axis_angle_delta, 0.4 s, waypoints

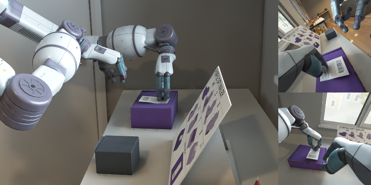R 557 247 187, 20 36 -91, 96 -27 11, 4, tips 22 41 153, 24 75 155, 9 54 93. L 719 314 102, -5 -4 -100, -14 99 -4, 0, tips 21 -56 152, 31 -66 154, 6 -61 153. Base. Camera 840 -1180 543, -13 95 -27, 99 13 -4

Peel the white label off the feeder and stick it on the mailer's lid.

right position: 0.1 0.1 -0.1; rotation: -0.31 0.94 -0.10 0.1; gripper: 0.4; thumb: 0.0 0.0 0.0; index: 0.0 0.0 0.0; middle: 0.0 0.0 0.0
left position: -0.4 0.0 -0.5; rotation: -0.18 0.98 -0.02 0.5; thumb: 0.3 -2.0 -0.9; index: -0.1 1.4 -0.6; middle: 0.1 0.5 -0.2
base: 0.0 0.0 0.0
